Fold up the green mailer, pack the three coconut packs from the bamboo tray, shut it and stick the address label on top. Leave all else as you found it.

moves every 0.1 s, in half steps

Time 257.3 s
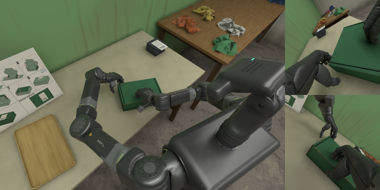C553 R521699386489598519450478584043t515518625i521576625m504575625r487577622l472579609e609673390 L485706415517598501445511417060t515490624i521416625m504416625r488415622l473414610e465658319

R502472498502500500500 L488488514i500505500m500505500r500505500l500502500
R503460496508500503500m500501500e491482509 L476472509t500496500i500505500m500505500r500505500l499499499
R503450492511500508500e489480508 L467454501t500496500i500505500m500505500r500505500l499497498
R504444488515500510500e489482508 L458440494t500496500i500505500m500505500r500505500l499496498
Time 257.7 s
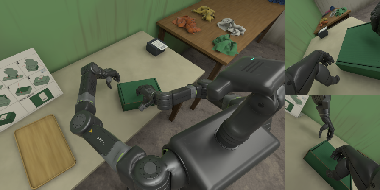C553 R521690385486596524451472583043t515518625i521576625m504576625r487577622l472579609e607670392 L479699417517598501445511417048t515485624i521423625m504423625r488422622l474418611e466654322

R504448486515500508500e487484506 L459442490t500496500i500505500m500505500r500505500l499492498
R503466492509500505500 L475462492t500496500i500505500m500505500r500505500
L492486497t500496500i500505500m500505500r500505500
R504498501 Lt500496500i500505500m500505500r500505500
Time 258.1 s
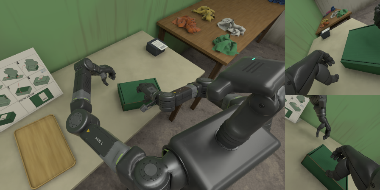C553 R521684384482594530452465581043t515518625i521576625m504576625r487577622l472579609e605668393 L474693416517598501445511417037t516480624i521429625m504429625r488428622l473410609e464650321

Lt499496500i500505500m500505500r500505500
Lt499496500i500505500m500505500r500505500
Lt500496500i500505500m500505500r500505500
Lt500496500i500505500m500505500r500505500
